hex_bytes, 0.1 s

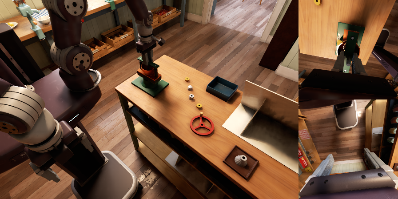R -240 428 172, 0 100 0, 66 0 75, 94. L -44 520 739, 0 100 1, -68 1 -73, 26. Base. Camera 693, -5 75 66, 100 7 0

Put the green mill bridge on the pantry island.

80080080080080080000080280570C800800800FF1800800800
